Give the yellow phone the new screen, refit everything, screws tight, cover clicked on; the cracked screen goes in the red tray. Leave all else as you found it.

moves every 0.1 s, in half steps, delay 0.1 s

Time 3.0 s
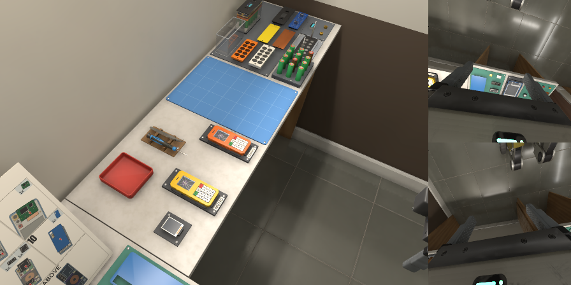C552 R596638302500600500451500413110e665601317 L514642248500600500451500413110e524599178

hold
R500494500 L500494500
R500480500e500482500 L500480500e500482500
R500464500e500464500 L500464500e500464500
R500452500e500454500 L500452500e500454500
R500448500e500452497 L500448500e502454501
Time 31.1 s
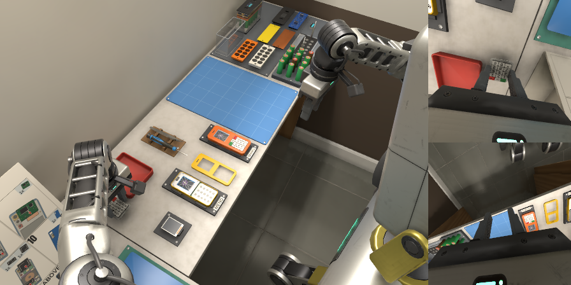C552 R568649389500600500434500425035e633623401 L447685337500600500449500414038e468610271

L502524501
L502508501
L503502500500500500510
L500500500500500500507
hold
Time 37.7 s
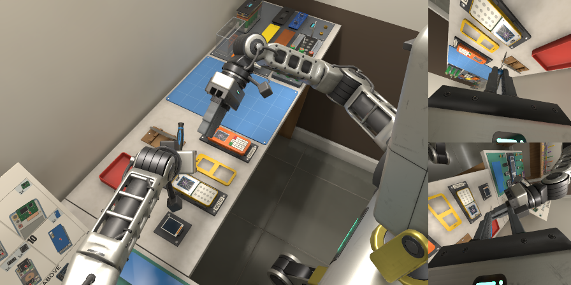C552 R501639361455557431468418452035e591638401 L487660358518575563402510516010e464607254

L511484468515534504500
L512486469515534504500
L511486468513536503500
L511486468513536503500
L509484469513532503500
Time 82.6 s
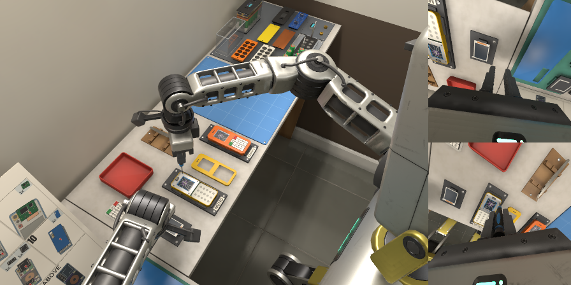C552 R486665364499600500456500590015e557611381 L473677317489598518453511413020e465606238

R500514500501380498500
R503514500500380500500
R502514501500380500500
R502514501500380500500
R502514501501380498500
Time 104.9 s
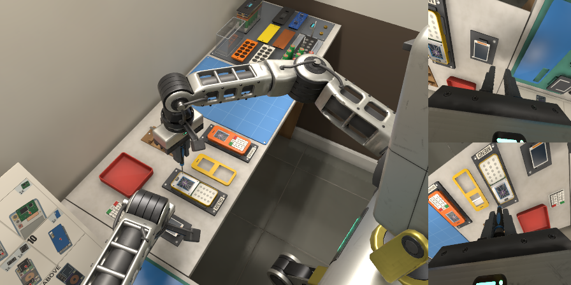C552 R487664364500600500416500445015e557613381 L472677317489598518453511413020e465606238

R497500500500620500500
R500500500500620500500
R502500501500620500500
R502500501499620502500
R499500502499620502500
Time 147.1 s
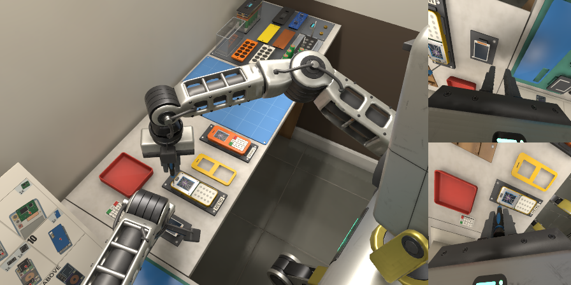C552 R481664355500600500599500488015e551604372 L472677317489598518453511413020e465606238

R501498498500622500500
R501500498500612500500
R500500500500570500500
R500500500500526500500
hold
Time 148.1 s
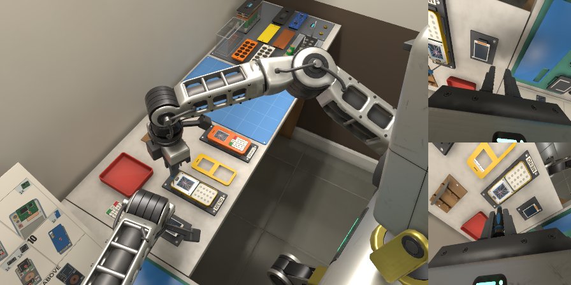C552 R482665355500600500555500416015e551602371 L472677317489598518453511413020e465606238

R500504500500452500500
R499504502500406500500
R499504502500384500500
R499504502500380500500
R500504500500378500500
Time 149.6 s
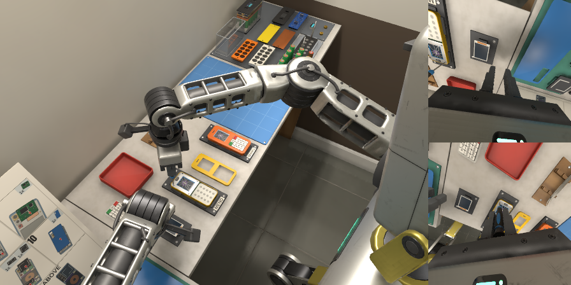C552 R481665355499600500458500591015e551611374 L473677317489598518453511413020e465606238

R500504500500380500500
R500504500500378500500
R500504500500378500500
R500504500500378500500
R502504501500378500500
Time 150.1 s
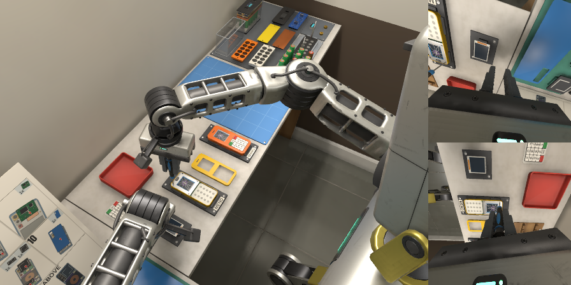C552 R481665354500600500400500504015e551612374 L473677317489598518453511413020e465606238

R502504501500378500500
R500504500500378500500
R500504500501378498500
R500504500500378500500
R502504501500378500500
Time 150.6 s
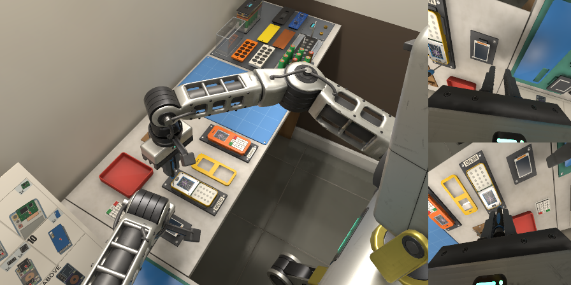C552 R481665354500600500452500412015e550614374 L473677317489598518453511413020e465606238

R502504501500386500500
R500504500500428500500
R500504500500472500500
hold
hold
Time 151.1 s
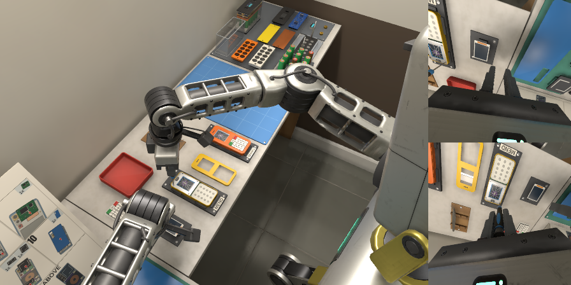C552 R481665355500600500504500400015e551615375 L473677317489598518453511413020e465606238

R500496500
R500490500
R500490500
R500494500500508500500
R502498497500548500500
R505500497500590500500
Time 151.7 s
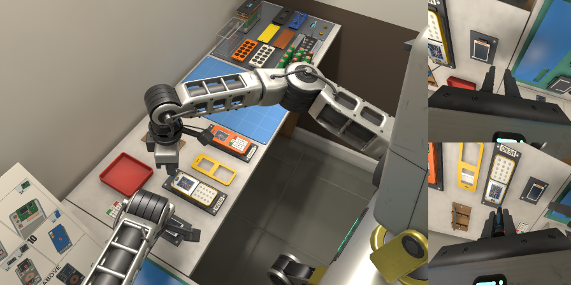C552 R481663354500600500498500400015e551614375 L472677317489598518453511413020e465606238

R508502496500610500500
R508502496500614500500e506488505
R507500495500616500500
R507500495500618500500
R505500497500618500500
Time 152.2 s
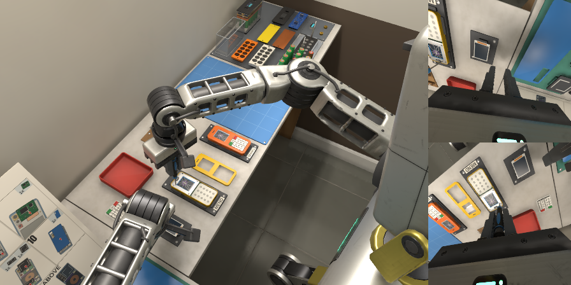C552 R483664353500600500414500449015e552612376 L472677317489598518453511413020e465606238

R505500497500616500500
R507502495500616500500
R508502496500616500500
R507500498499616502500
R507500498499616502500
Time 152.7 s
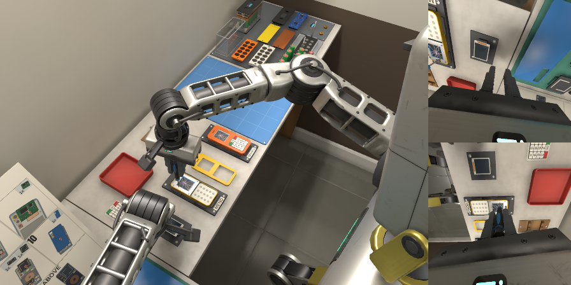C552 R485664352500600500414500551015e553610377 L472677317489598518453511413020e465606238

R507500498500616500500e503484500
R507500495500616500500
R507500495500616500500
R508500496500616500500
R510502498498616499500
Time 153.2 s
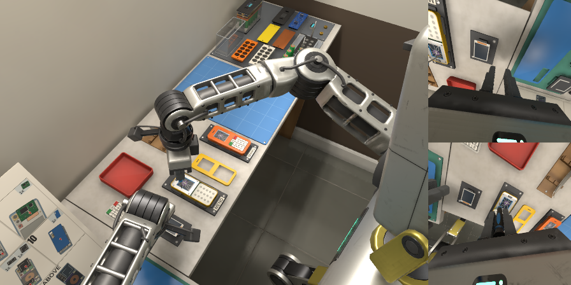C552 R487664351500600500503500600015e555606377 L472677317489598518453511413020e465606238

R508502496500616500500
R508500496500616500500e505478497
R508500496500616500500
R508500496500618500500
R509502495500618500500
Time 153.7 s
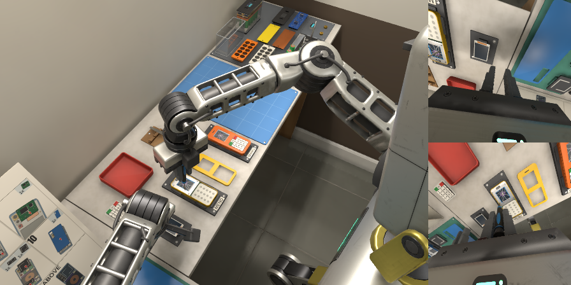C552 R489664350500600500589500545015e556601377 L473677317489598518453511413020e465606238

R508500493500616500500
R508500496500616500500
R508500496500616500500
R507500495498608499500
R504500495498568499500
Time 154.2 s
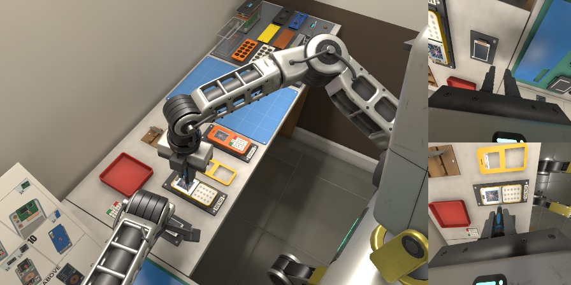C552 R491665349500600501583500444015e557596375 L472677317489598518453511413020e465606238

R501500498500526500500
hold
hold
R500502500
R500506500
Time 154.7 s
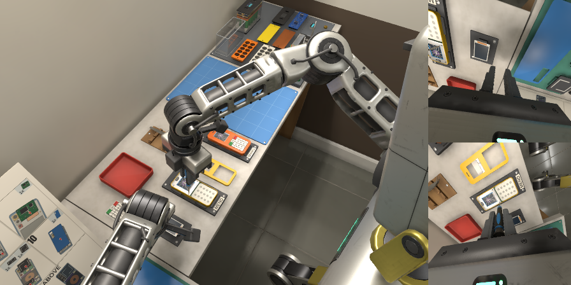C552 R492665349500600500569500428015e557596375 L472677317489598518453511413020e465606238

R500512500
R500514500500492500500
R500514500500452500500
R499514502500406500500
R499514502500384500500
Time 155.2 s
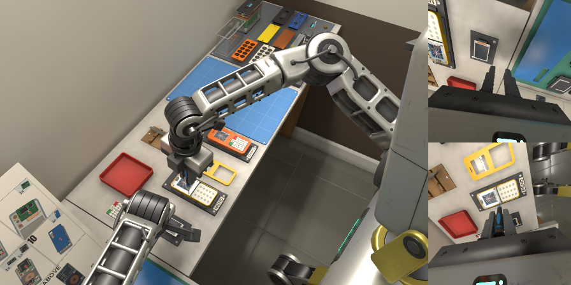C552 R492665349500600501589500455015e557598376 L473677317489598518453511413020e465605238

R499514502500380500500e498520509
R499514502500378500500
R500514500498378499500
R500514500498380499500
R500514500500380500500
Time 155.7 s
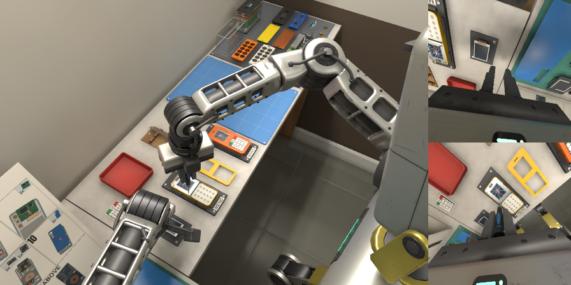C552 R491665349499600500574500567015e557602378 L473677317489598518453511413020e465606238

R500514500500378500500
R500514500501378498500
R500514500501378498500
R502514501500378497500
R502514501500380497500
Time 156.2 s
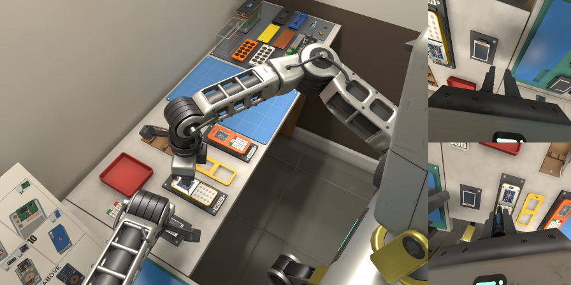C552 R491665349499600500484500599015e557607379 L473677317489598518453511413020e465606238

R502514501501380498500
R502514501501378498500e500510503
R502514501500378497500
R502514501500380497500
R502514501501380498500
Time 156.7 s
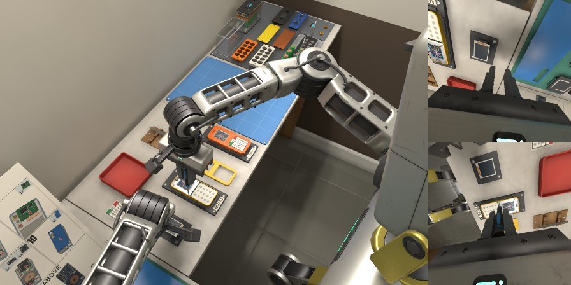C552 R491665348500600500402500521015e556609380 L473677317489598518453511413020e465606238

R502514501500378500500
R500514503500378500500
R500514503500378500500
R500514503501380498500
R500514503501380498500
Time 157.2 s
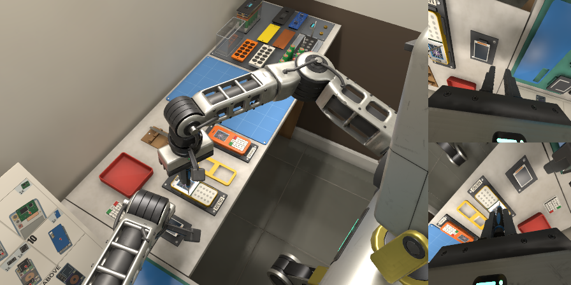C552 R491665348500600500429500429016e556613381 L473677317489598518453511413020e465606238

R500514503500378500500
R502514501500378500500
R502514501500388500500
R502514501501428498500
hold
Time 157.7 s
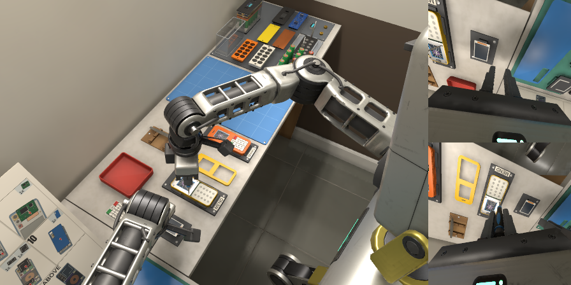C552 R492665349500600500517500401015e556615381 L473677317489598518453511413020e465606238

hold
R500514503500498500500
hold
hold
hold
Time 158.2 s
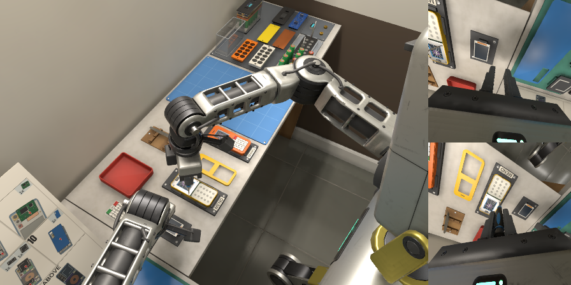C552 R492665349499600500520500402015e556615381 L473677317489598518453511413020e465606238

R500504503
R500496503500508497500
R500494500501548498500
R500494497500592500500e500484497
R498498499500616500500
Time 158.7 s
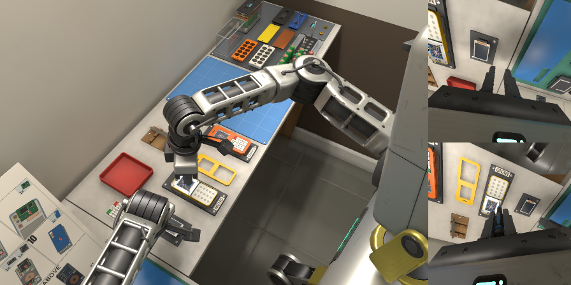C552 R492664348500600500485500401015e556613381 L472677317489598518453511413020e465605238

R499500502500620500500
R500500500500620500500
R500500500500620500500
R500500500500620500500
R498500499500620500500
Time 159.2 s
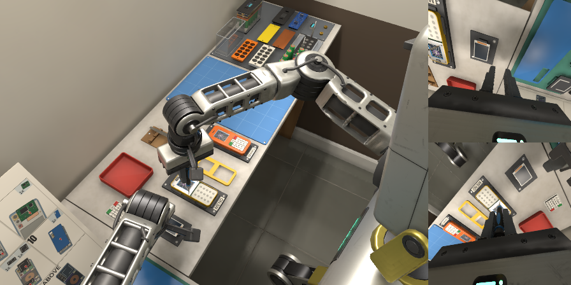C552 R491664349500600500402500479015e556611380 L472677317489598518453511413020e465605238

R498500499500620500500e502484497
R499500502500620500500
R500500503500620500500
R499500502500620500500
R500500500502620501500
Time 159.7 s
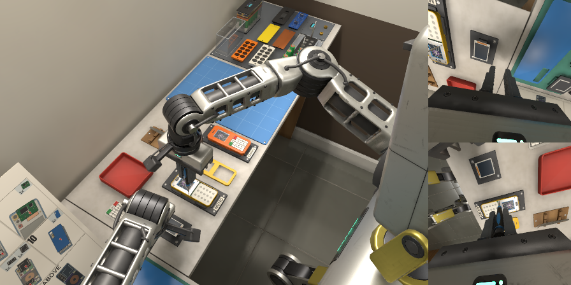C552 R491664349500600499429501571015e556607380 L473677317489598518453511413020e465605238

R500500500502620501500
R502502501500620500500
R502500501500620500500
R500500500500620500500e503476493
R500500500500620500500
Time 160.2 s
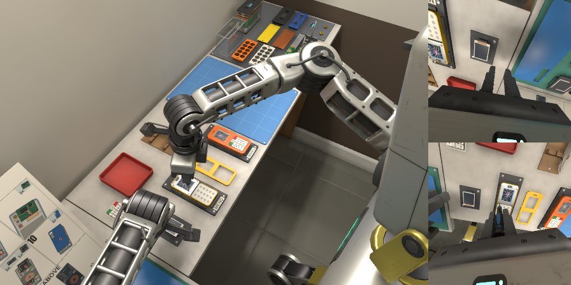C552 R491664349500600500531500595015e557603379 L472677317489598518453511413020e465605238

R500500500500620500500
R500500500500620500500
R501500498500620500500
R503500500500620500500
R503500500500620500500
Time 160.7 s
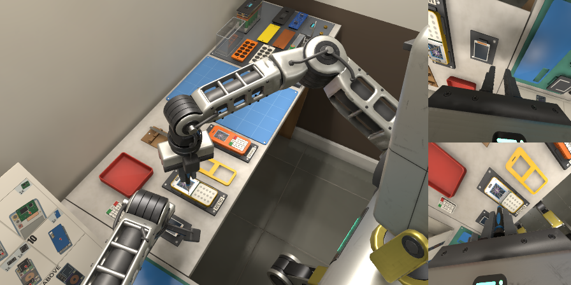C552 R492665349500600500599500515015e557599377 L472677317489598518453511413020e465606238

R500500500500622500500
R500500500500620500500
R500500500500612500500
R501500498500572500500
hold
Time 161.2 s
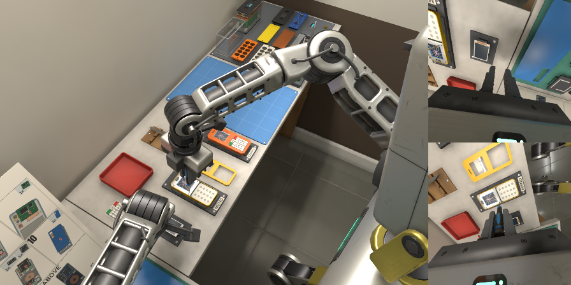C552 R492665349500600500568500427015e557594374 L472677317489598518453511413020e465606238

R500500500
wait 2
R500502500
R498506499
R500508500
R500506500500492500500
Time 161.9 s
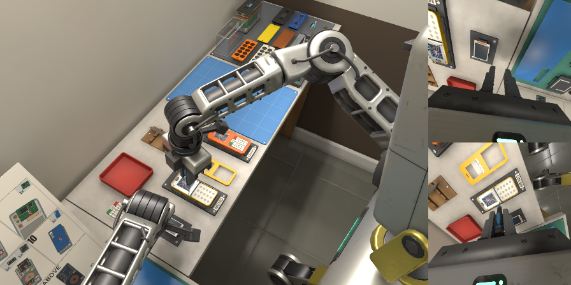C552 R492665349500600500567500426015e557594374 L473677317489598518453511413020e465605238

R500506500500452500500
R500506500500406500500
R500506500500384500500
R500506500498378499500
R499506502498378499500
